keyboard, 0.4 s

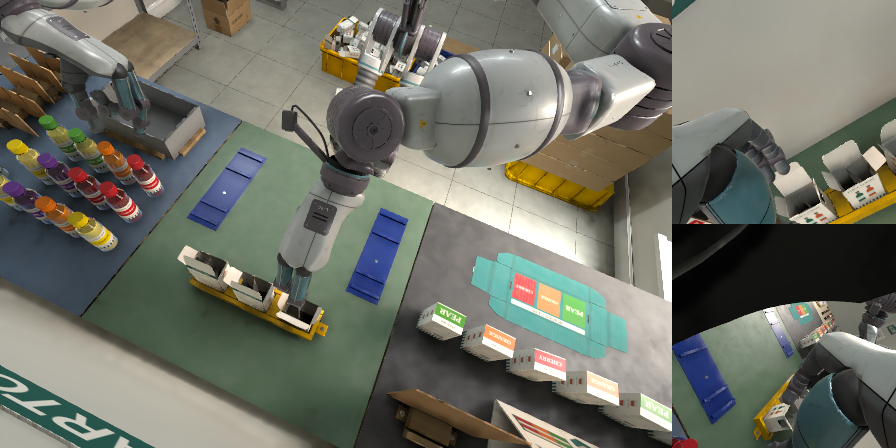R -329 454 407, 0 92 -39, 100 -3 -6, 31, tips 22 23 153, 22 93 155, 9 55 93. L 8 500 180, 0 100 -3, 35 3 94, 58, tips 21 -19 153, 30 -97 154, 6 -97 154. Base. Camera 711, 11 88 46, 99 -12 0

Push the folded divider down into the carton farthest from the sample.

R> x1 L> d27 r4 w4
